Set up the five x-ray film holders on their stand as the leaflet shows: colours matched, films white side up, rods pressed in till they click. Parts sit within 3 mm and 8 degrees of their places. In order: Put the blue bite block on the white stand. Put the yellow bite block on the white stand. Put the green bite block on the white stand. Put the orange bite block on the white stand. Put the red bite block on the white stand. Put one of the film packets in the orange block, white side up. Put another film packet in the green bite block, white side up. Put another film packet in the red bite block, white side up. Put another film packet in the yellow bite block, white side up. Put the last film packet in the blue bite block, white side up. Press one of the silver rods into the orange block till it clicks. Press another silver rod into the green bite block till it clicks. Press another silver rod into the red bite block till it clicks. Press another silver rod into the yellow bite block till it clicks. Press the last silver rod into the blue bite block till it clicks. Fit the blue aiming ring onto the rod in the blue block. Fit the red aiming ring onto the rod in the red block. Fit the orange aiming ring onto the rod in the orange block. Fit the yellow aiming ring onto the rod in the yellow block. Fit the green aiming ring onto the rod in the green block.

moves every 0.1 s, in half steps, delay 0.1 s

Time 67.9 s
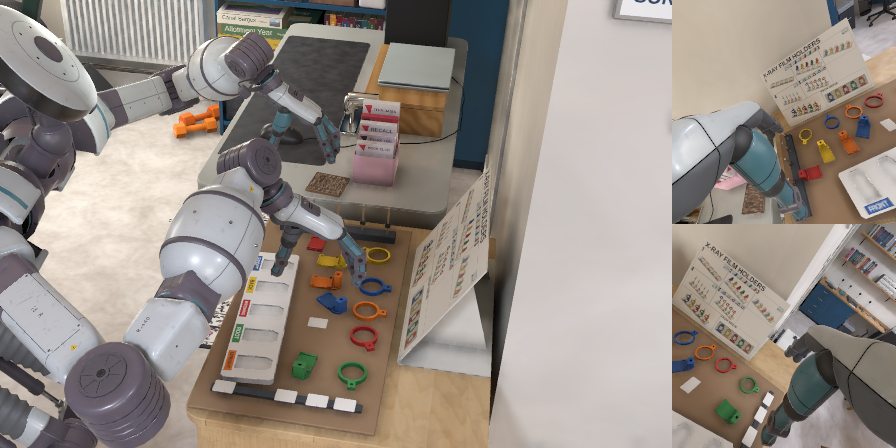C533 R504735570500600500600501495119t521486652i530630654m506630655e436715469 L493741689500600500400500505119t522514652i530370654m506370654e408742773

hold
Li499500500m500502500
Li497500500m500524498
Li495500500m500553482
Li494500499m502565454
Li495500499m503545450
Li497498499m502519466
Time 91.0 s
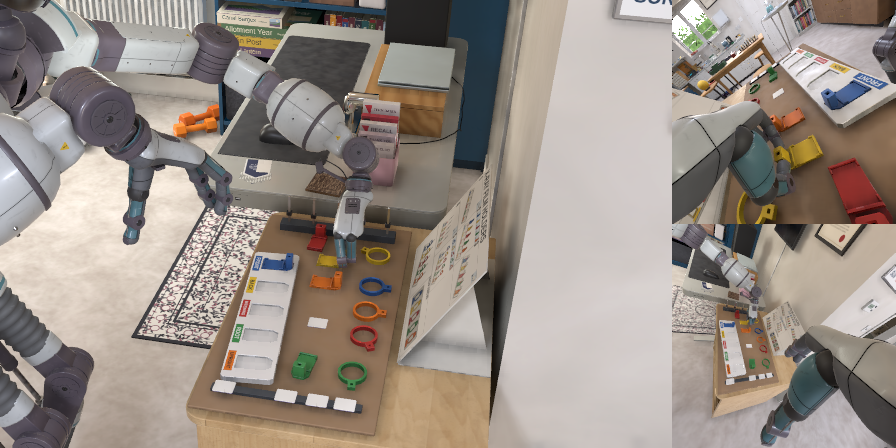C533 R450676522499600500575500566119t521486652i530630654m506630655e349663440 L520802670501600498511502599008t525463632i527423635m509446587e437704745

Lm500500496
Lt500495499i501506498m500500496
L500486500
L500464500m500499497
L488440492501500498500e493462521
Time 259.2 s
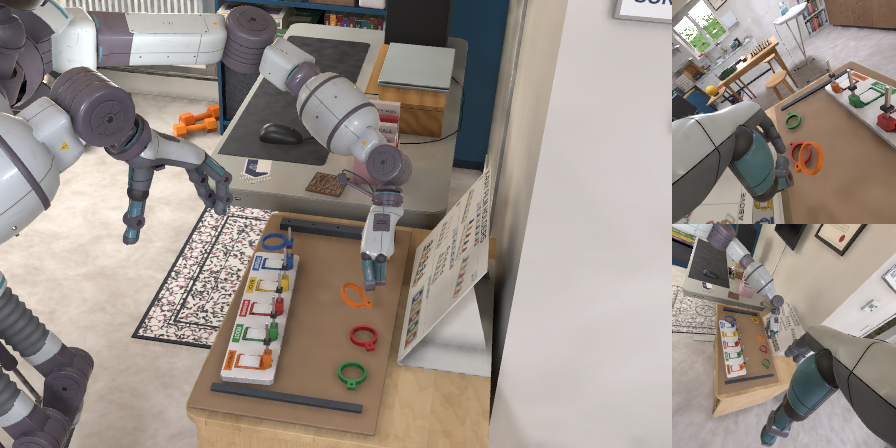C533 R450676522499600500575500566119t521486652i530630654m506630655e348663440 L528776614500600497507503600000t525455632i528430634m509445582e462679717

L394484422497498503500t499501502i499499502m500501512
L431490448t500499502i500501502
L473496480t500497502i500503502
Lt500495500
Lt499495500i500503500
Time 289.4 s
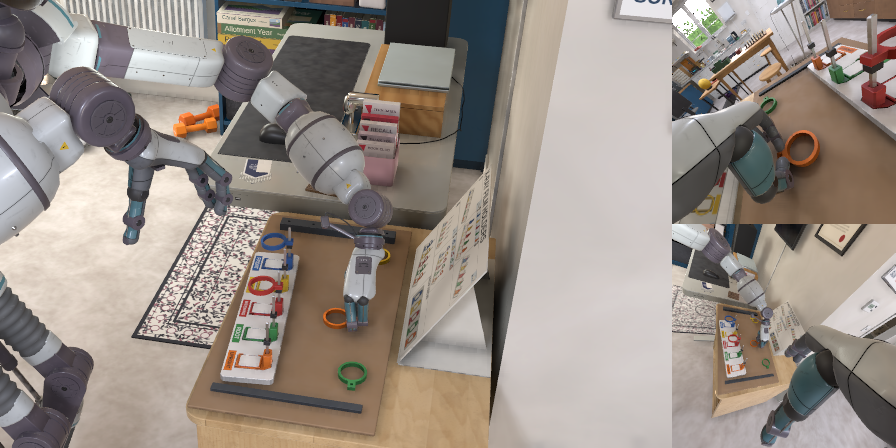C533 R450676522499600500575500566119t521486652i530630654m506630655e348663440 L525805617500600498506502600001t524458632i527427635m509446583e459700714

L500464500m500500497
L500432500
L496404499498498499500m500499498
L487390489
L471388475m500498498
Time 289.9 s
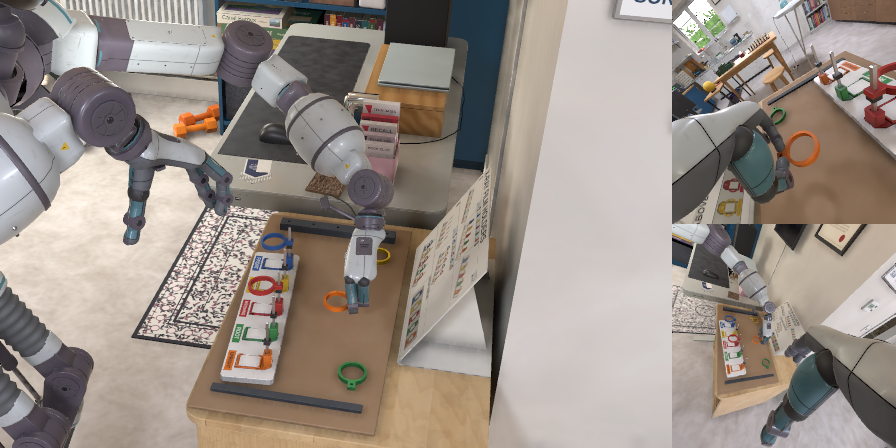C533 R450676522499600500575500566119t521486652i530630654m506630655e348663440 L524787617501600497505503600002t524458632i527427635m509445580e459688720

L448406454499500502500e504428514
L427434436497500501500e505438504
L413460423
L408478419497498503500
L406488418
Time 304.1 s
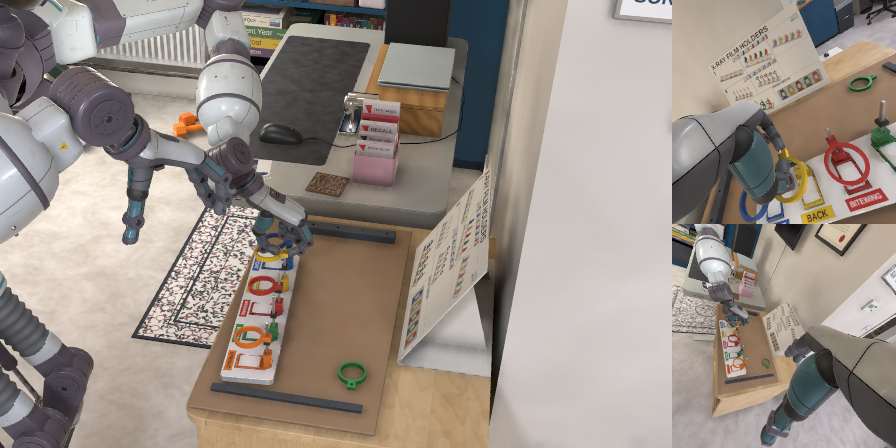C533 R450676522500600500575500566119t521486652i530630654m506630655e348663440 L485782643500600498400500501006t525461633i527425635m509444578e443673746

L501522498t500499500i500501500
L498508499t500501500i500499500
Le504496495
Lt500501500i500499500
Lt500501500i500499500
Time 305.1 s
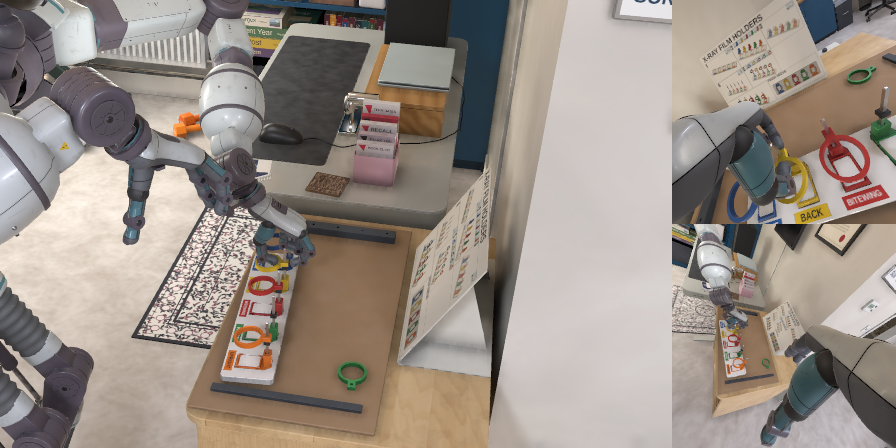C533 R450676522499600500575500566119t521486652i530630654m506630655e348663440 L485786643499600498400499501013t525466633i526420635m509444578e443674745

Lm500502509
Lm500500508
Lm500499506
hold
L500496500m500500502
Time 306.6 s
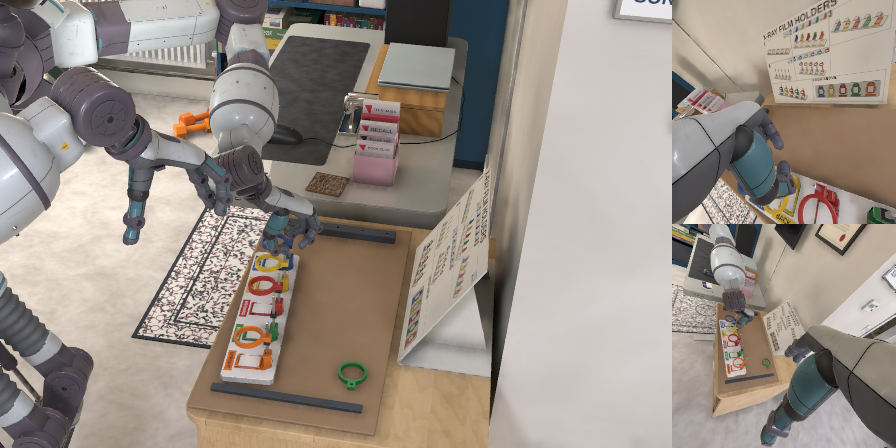C533 R450676521499600500575500566119t521486652i530630654m506630655e349663440 L492770632501600497429498430011t525465633i526419635m509446593e462676717

L534500434504402501500e562462342
L534498434504402501500e550438340
L534500434504402501500e535450353
L536496434502404501500e521490380
L535498436501404503500
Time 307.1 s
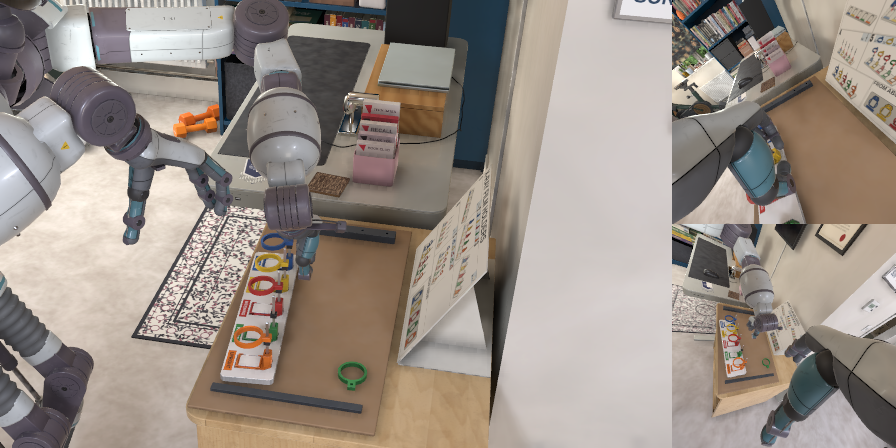C533 R450676521499600500575500566119t521486652i530630654m506630655e348662440 L500770616502600500507500400011t525465633i526419635m509446593e473667682

L535502438501404503500
L536500439499404502500
L535502438500404500500
L534500440500404500500
L532500439498404499500
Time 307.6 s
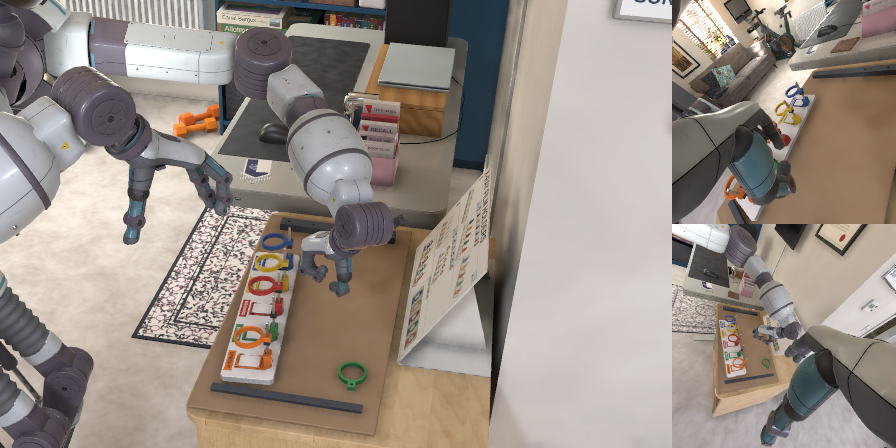C533 R450676522499600500575500566119t521486652i530630654m506630655e348662440 L509770600500600502581501441011t525465633i526419635m509446593e473681665

L534500440498404499500
L536502440498404499500
L536502440496406499500
L536502440496404499500
L536500440496404499500
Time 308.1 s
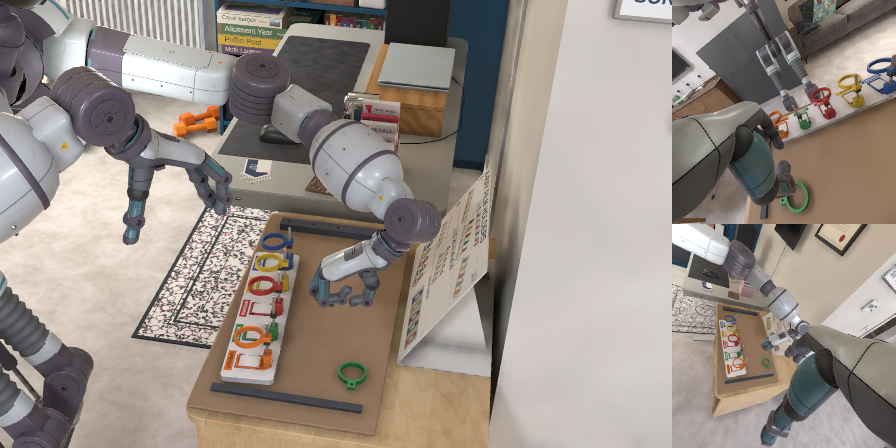C533 R450676522500600500575500566119t521486652i530630654m506630655e348662440 L518770584498600502597502522011t525465633i526419635m509446593e472689660

L535502442496404499500
L533512444497404497500
L531524449497404497500
L521540463495408496500
L514550479495414496500
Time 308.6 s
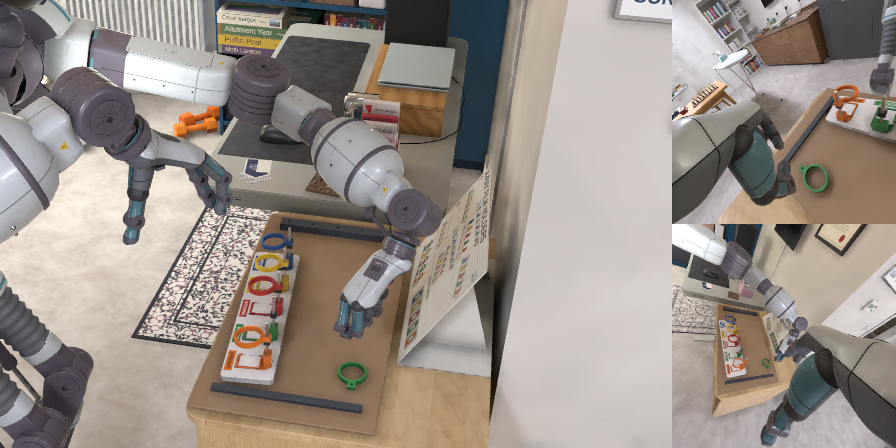C533 R450676522500600500575500566119t521486652i530630654m506630655e348662440 L526773569497600501547501588011t525465633i526419635m509446593e471692671

L503548492495430496500
L499540497496448494500
L497550501496470494500
L497562501497486497500
L499562502
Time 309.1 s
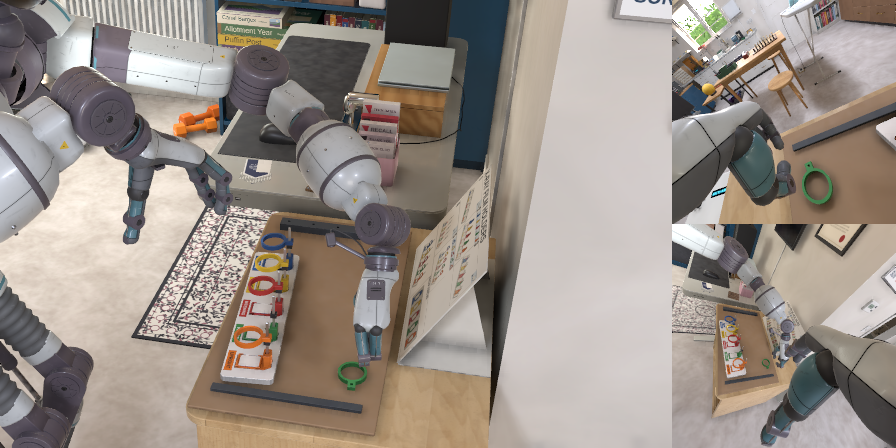C533 R450676522500600500575500566119t521486652i530630654m506630655e348662440 L527786568499600498500502600011t525465633i526419635m509446593e470694680

L500546500
L500524500
hold
hold
L499500502
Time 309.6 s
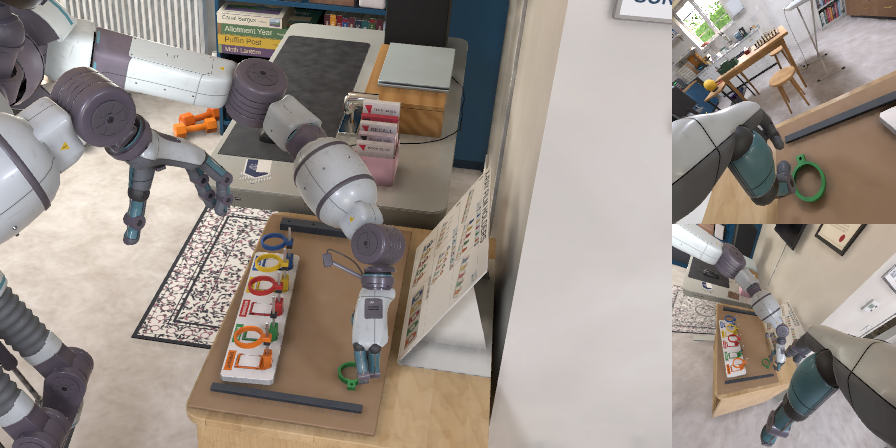C533 R450676522500600500575500566119t521486652i530630654m506630655e348662440 L527794567499600498500502600011t525465633i526419635m509446593e469698679

hold
hold
hold
L502500501
hold
hold
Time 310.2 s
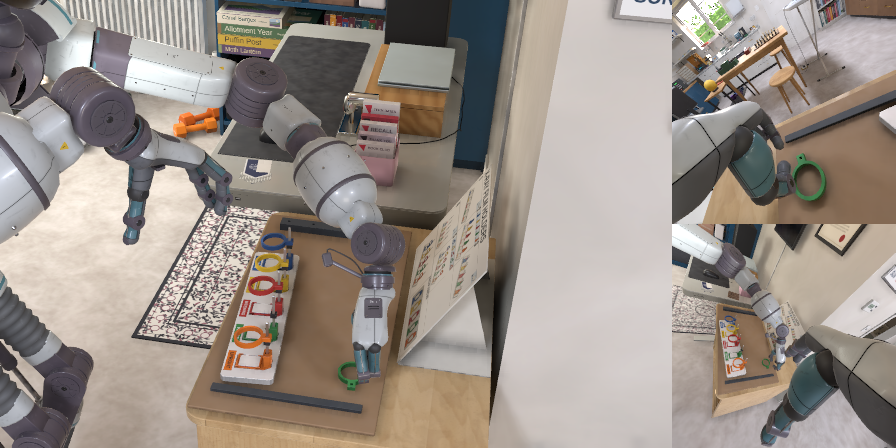C533 R450676522499600500575500566119t521486652i530630654m506630655e348662440 L527794568499600498500502600011t525465633i526419635m509446593e469698679

hold
L490514499
L479528499
L475542500
L481544500
L487540500
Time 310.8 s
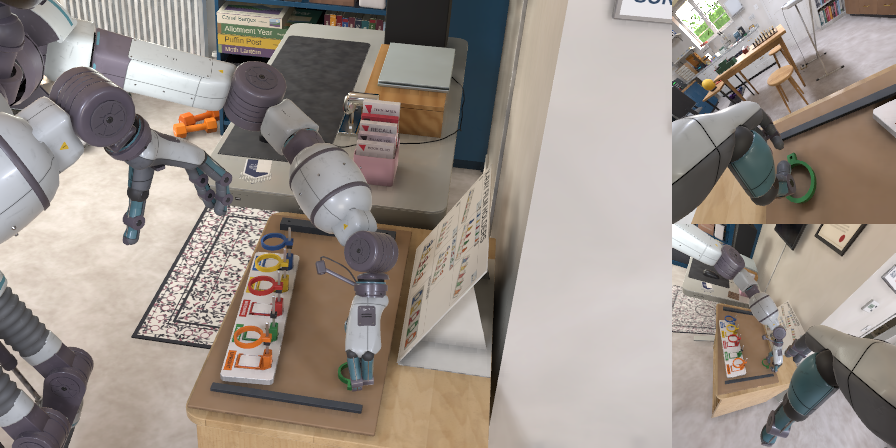C533 R450676522499600500575500566119t521486652i530630654m506630655e348662440 L523801567499600498500502600011t525465633i526419635m509446593e468702679

L496528501501500498500
hold
L500504500
hold
Lt499497501i500504500
Lt500495501i501505500
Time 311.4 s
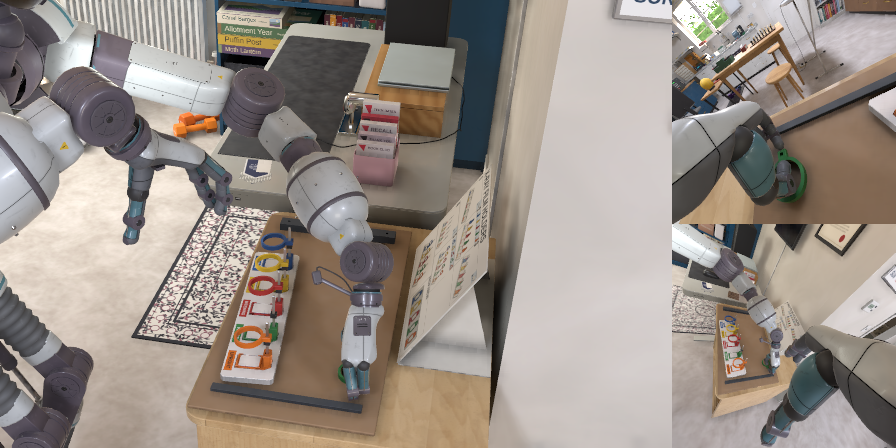C533 R450676522500600500575500566119t521486652i530630654m506630655e348662440 L523805568500600498500502600011t524465633i526420635m509446593e468704678

Lt500496500i501505500
Li501505500
Lt500501499i500501499
Lt500499498i500503498m500500497
Lt501495497i501504497m500501496
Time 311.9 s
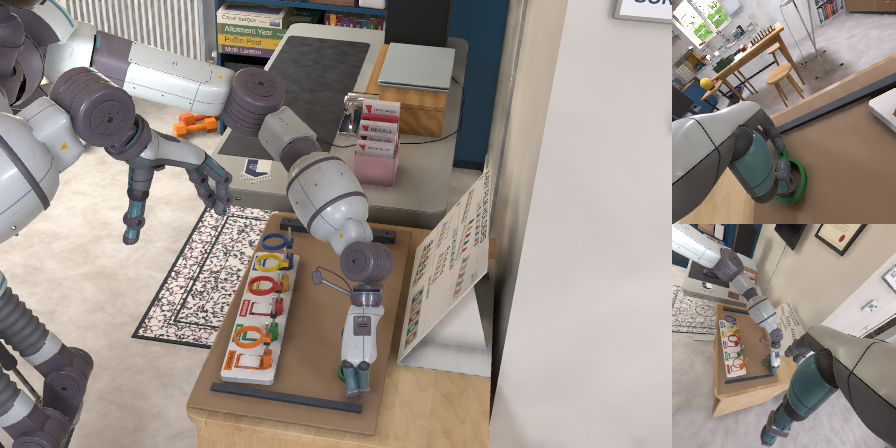C533 R450676522499600500575500566119t521486652i530630654m506630655e348662440 L523805568500600498500502600007t524462633i527425635m509446593e468704678

Lm500500496
Lt501494498i501506498m500500496
Lm500500496
Lm500500496
Lm500500496
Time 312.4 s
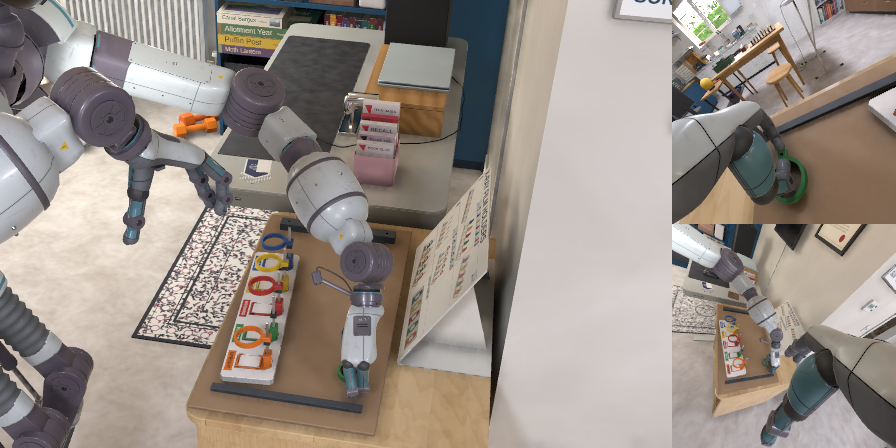C533 R450676522499600500575500566119t521486652i530630654m506630655e348662440 L523805568500600498500502600005t525462633i527425635m509446586e468704678

hold
Lt500494498m500500496
hold
L499500497
Lm500498498
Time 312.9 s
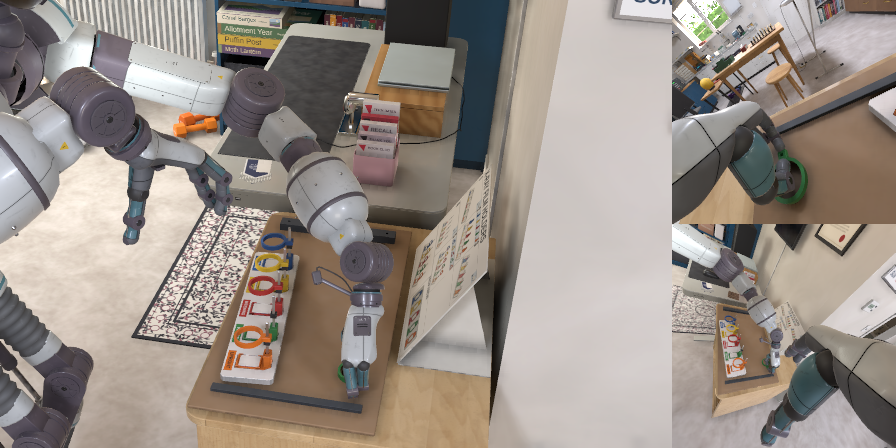C533 R450676522499600500575500566119t521486652i530630654m506630655e348662440 L523805568500600498500502600005t524462633i527425635m509446580e468704678

hold
hold
L500472500
L500446500500504500500
L501432503498514499500
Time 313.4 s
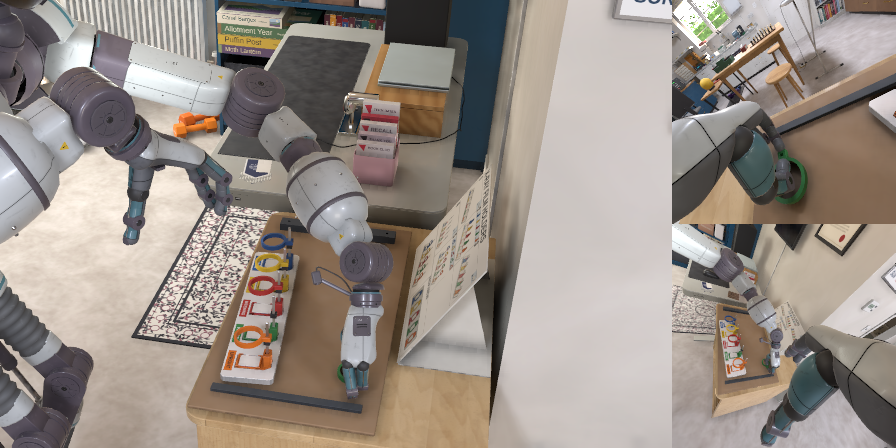C533 R450676522499600500575500566119t521486652i530630654m506630655e348662440 L522801567500600498500502600006t524462633i527425635m509444578e468700680

L497442503499528502500
L495452502501554503500
L495456502502576501500
L490462505502590501500
L487460508502596501500
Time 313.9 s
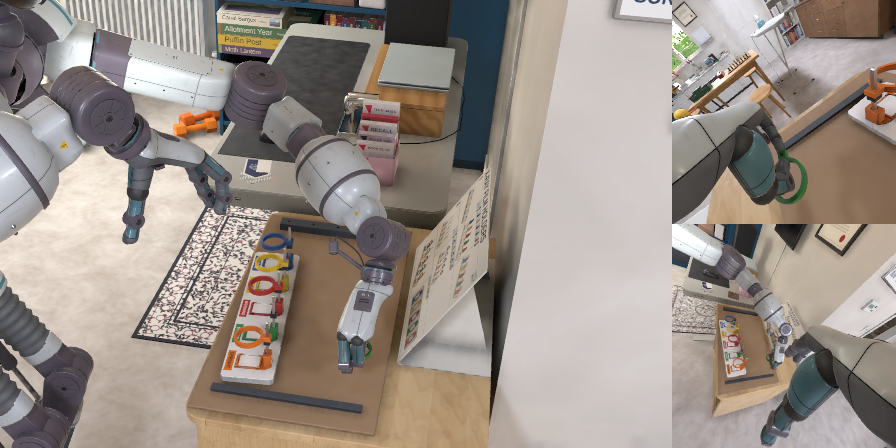C533 R450676522499600500575500566119t521486652i530630654m506630655e348662440 L522788568500600498542502591006t524461633i527425635m509444578e469699672

L481462512502598501500
L478464515504598501500
L474468519504600501500
L472470520504600499500
L469478523506598500500e497484442
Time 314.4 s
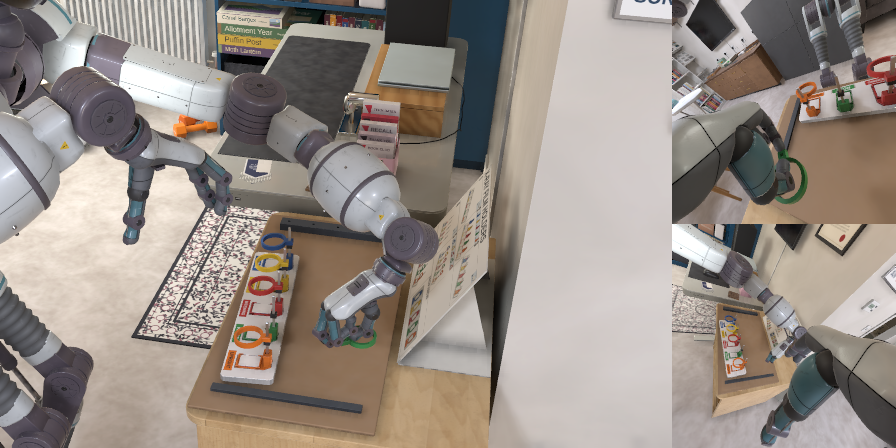C533 R450676522499600500575500566119t521486652i530630654m506630655e348662440 L516778572499600497596502527006t524461633i527425635m509444578e470694651

L468480525506598500500e499484461
L467484527504600499500
L467484527504600499500
L465490528504598499500e508452503
L465492528504598499500e510444514
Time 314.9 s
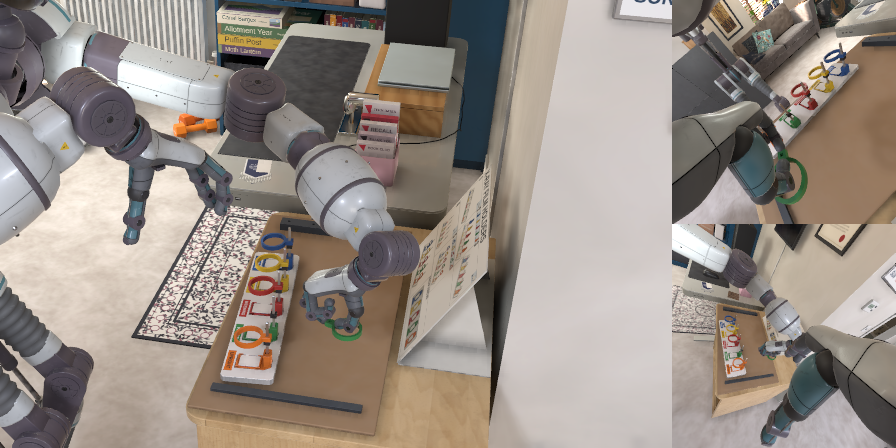C533 R450676522499600500575500566119t521486652i530630654m506630655e348663440 L508774579499600499583500443006t524461633i527425635m509444578e471687648

L465492528503598499500
L463494527502598501500
L467490529502598501500
L466492530502598501500
L465494528500598500500
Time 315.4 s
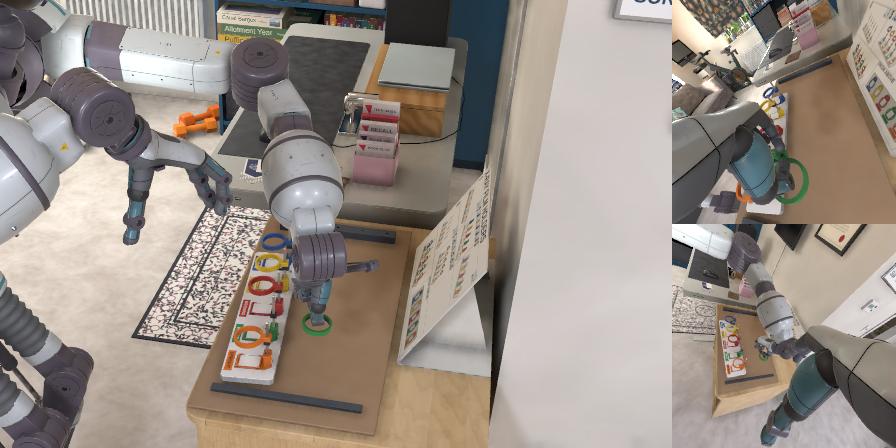C533 R450676522499600501575500566119t521486652i530630654m506630655e348663440 L500772586500600500509500400006t524461633i527426635m509444578e474673658

L465492528500596500500
L465492528500596500500e500452568
L464492530500596500500
L464494530500596500500e493476593
L467494529500596500500e489482604
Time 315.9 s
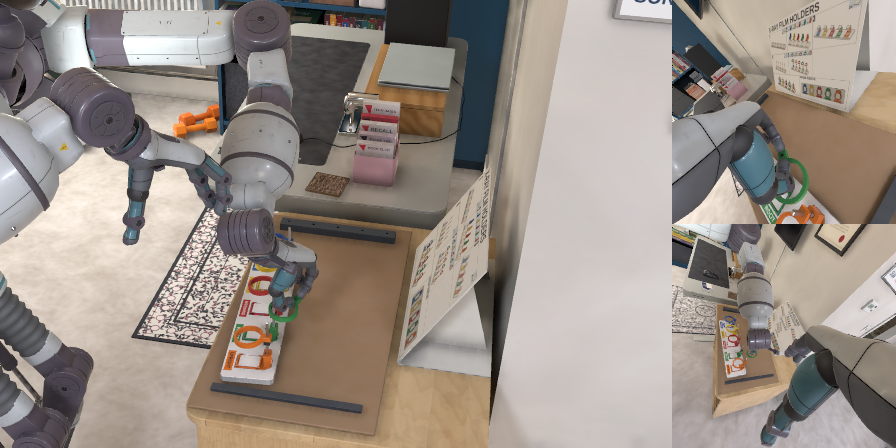C533 R450676522500600501575500566119t521486652i530630654m506630655e348662440 L490770594500600501430500429006t524461633i527426635m509444578e473661676

L469498529498592499500
L472498526497584501500
L476500521497566501500
L482504515497548501500
L490510509497526501500
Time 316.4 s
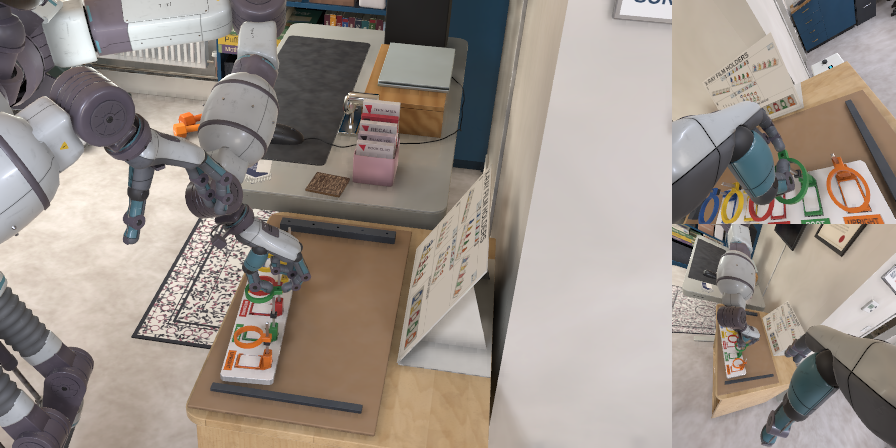C533 R450676522500600501575500566119t521486652i530630654m506630655e348663440 L482770600500600501400500494006t524461633i527426635m509444578e469655696

L496512505497510501500
L499510502
hold
hold
hold
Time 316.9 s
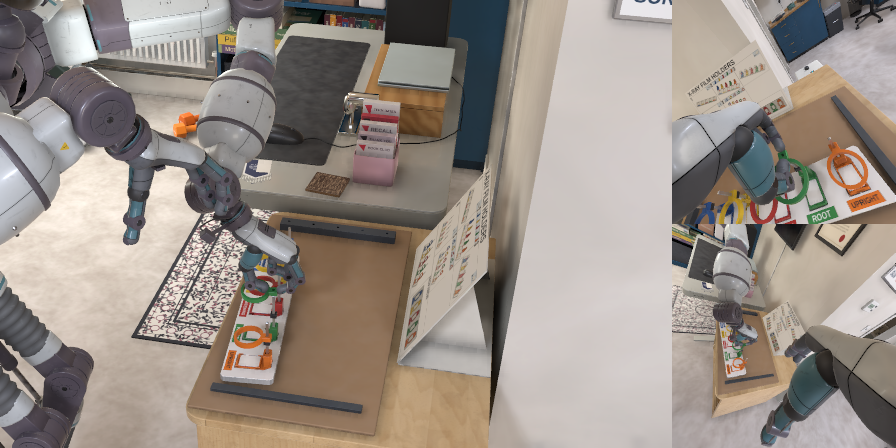C533 R450676522499600500575500566119t521486652i530630654m506630655e348663440 L481772601500600500400500502006t524461633i527426635m509444578e469655698

L501502503498500506500
L502502505493498513500
L504500506491498514500
L502500505491500514500
L501500503495500509500
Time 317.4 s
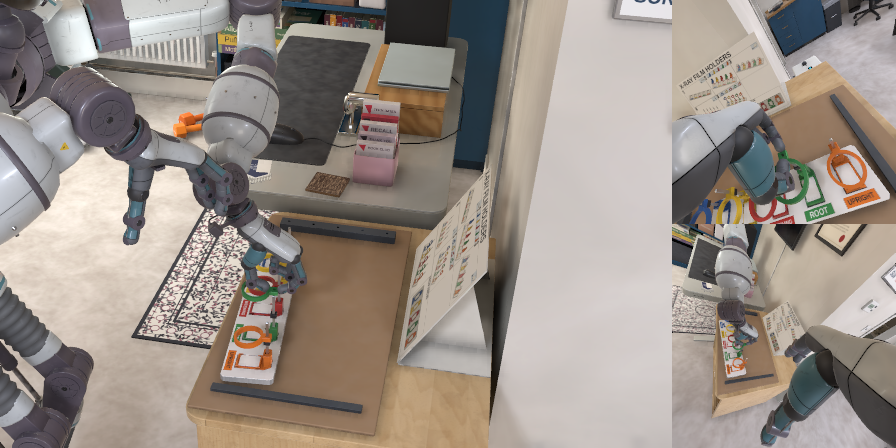C533 R450676522500600500575500566119t521486652i530630654m506630655e348663440 L482772602491599495400491501006t524461633i527426635m509444578e467656703

hold
hold
hold
hold
hold
L498502499
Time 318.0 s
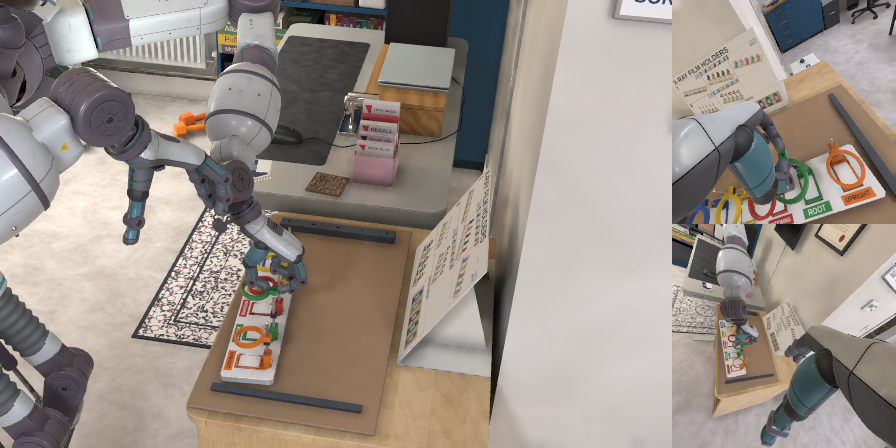C533 R450676522499600500575500566119t521486652i530630654m506630655e348663440 L482772602489599494401490501006t524461633i527426635m509444578e467656704

L499504497e502498494
L499508497e503500492
L501510498
L500514500t501494498i501507497
L499512502
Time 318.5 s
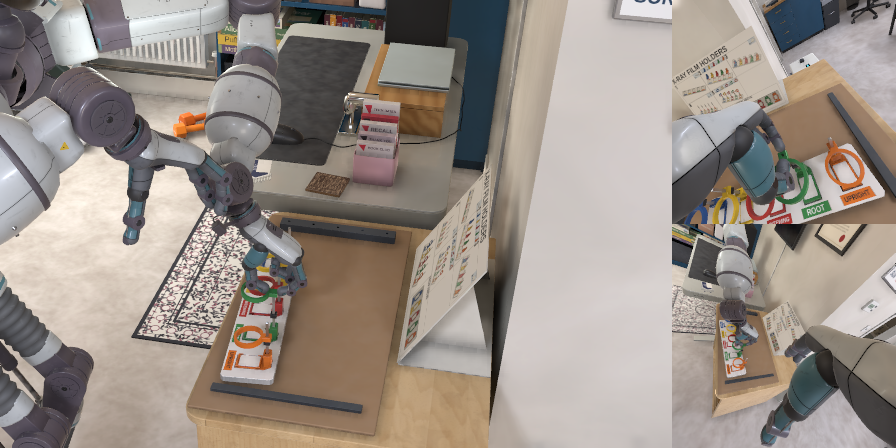C533 R450676521499600500575500566119t521486652i530630654m506630655e348663440 L481774601489599495401490501006t524461633i527426635m509444578e467656703

L499510502
hold
hold
hold
L500524500498500499500
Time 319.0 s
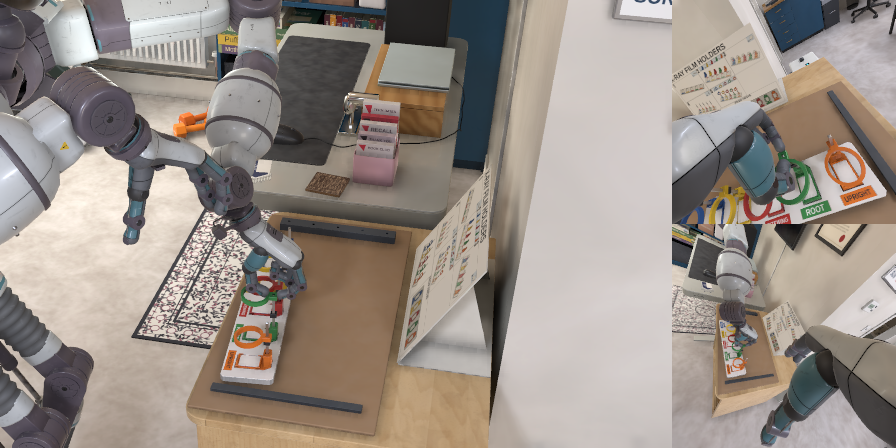C533 R450676522499600500575500566119t521486652i530630654m506630655e348663440 L481775601489599494401490501006t524462633i527426635m509444578e467657703

L500544500496502499500
L497552501496502499500
L500540500t501495498i501505498
L500524500t500498499i500502499
Lt500501500i500499500
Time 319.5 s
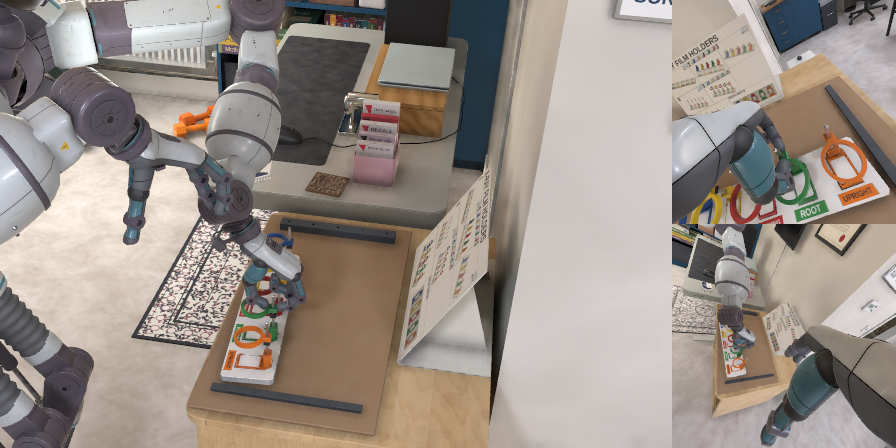C533 R450676522499600500575500566119t521486652i530630654m506630655e348663440 L481785601490599493401490502006t525462633i527426635m509444578e468666703

hold
Lt500501500i500498500
Lt500502500
Lt500504500i499497500
Lt500505500i499497500
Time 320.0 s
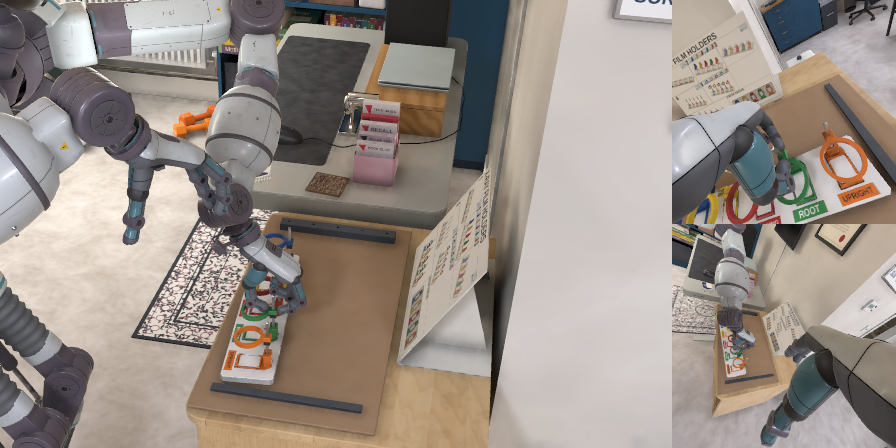C533 R450676522499600500575500566119t521486652i530630654m506630655e348663440 L481785601490599492400490502009t524464633i527424635m509444578e468666703

L500500500t500502500i499496500m500501503
Lt500499500m500502508
Lt500497500i500498500m500502509
Lm500501509
Lm500500506
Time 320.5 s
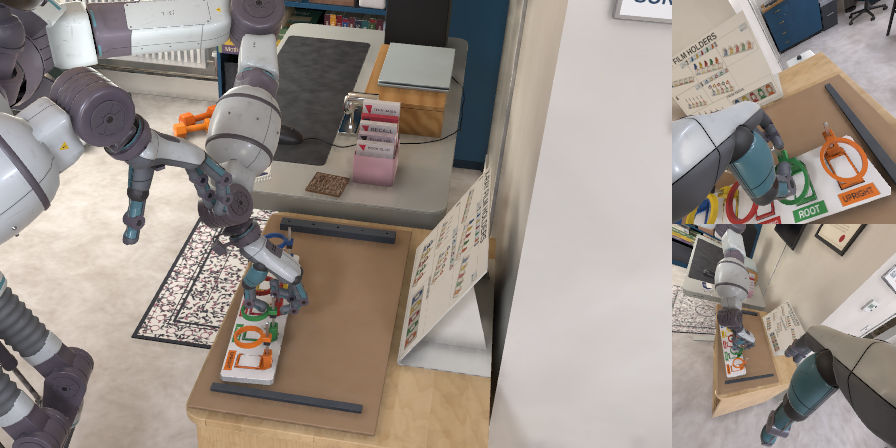C533 R450676522499600500575500566119t521486652i530630654m506630655e348663440 L481785601490599492400490502012t524465633i526420635m509446587e468666703

Lm500499504
hold
L500496500
L500474500e498476506
L500446500t500502500i500498500e495456509
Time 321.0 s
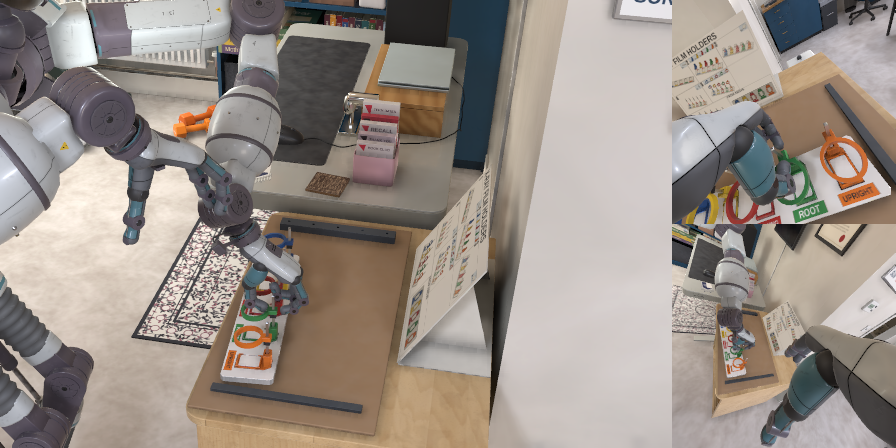C533 R450676522499600500575500566119t521486652i530630654m506630655e348663440 L481785601490599492400490502011t524464633i526419635m509445592e468664703

L500418500t500506500i499494500e491436514
L500404500t500509500i499491500e487428519
L509396503t500509502i498490501m499500501e483420519
L521398507t497510508i498491506e478420526
L537404511t497508510i498492509e476430527
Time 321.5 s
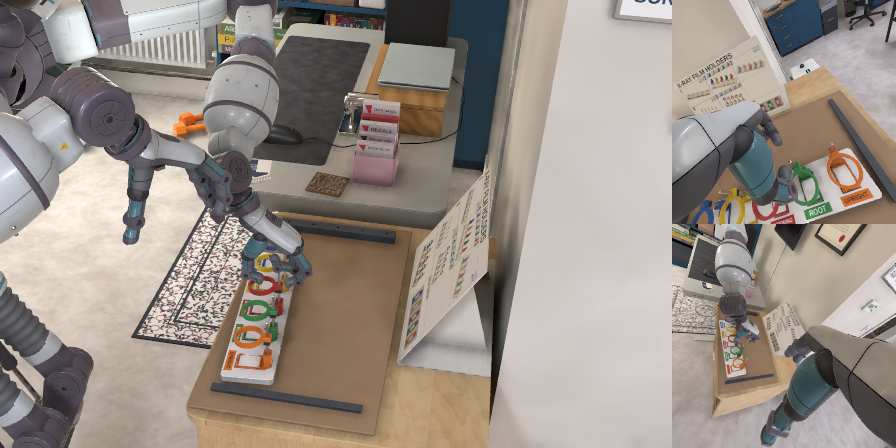C533 R450676522499600500575500566119t521486652i530630654m506630655e348662440 L482762602491599492400491502027t524474634i524408636m508446593e464646708

L548408515t498506506e473434529
L555418517t500503502i499498503e474448531
L555428517t500501501e475454529
Re502504501 L543450515e481468519
L533464509t501500500e487476512
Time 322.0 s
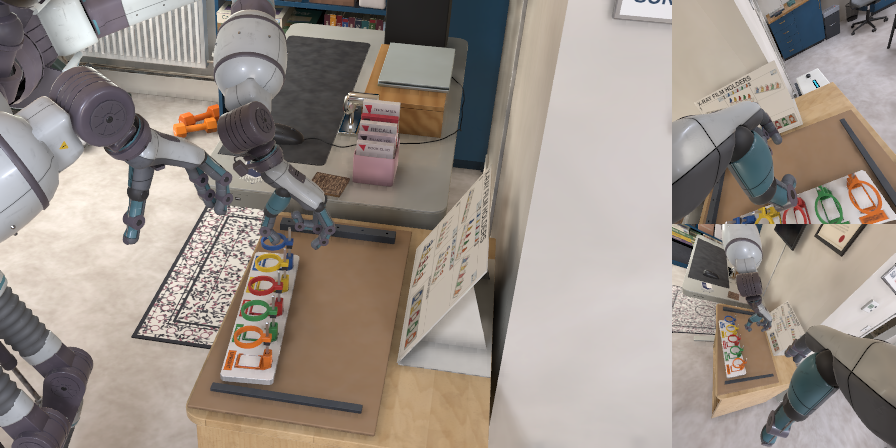C533 R450676522500600500575500566119t521486652i530630654m506630655e348661440 L495741606490599492400491502038t522482643i522402645m508445593e458633715

L515484505500500500500t501500500e494490506
L508488501
hold
hold
hold
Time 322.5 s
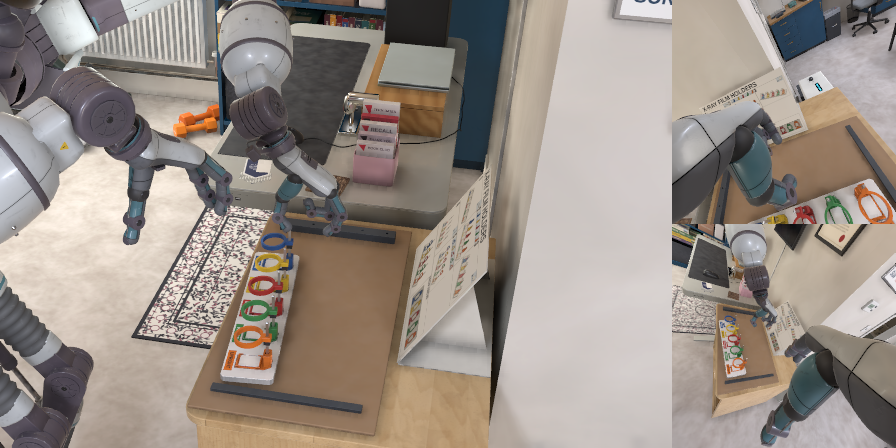C533 R450676522499600500575500566119t521486652i530630654m506630655e348662440 L498738607490599492400491503038t523482643i522402645m508445593e457632715

hold
hold
hold
hold
hold
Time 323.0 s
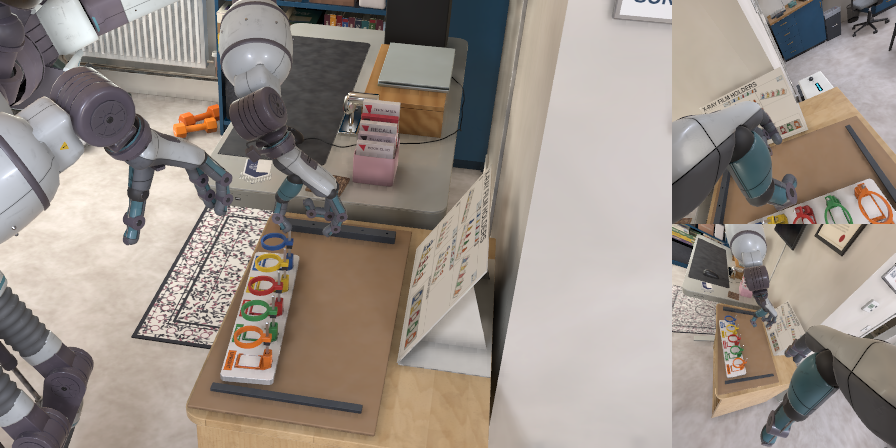C533 R450676522499600500575500566119t521486652i530630654m506630655e348662440 L498738607490599492400491502038t523482643i522402645m508445593e457632715

hold
hold
hold
hold
hold
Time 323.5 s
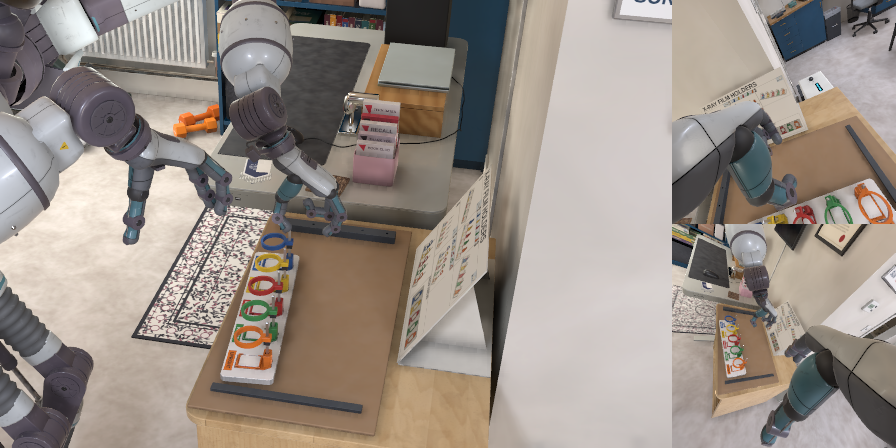C533 R450676522499600500575500566119t521486652i530630654m506630655e348662440 L498738607490599492400491502038t523482643i522402645m508445593e457632715

done
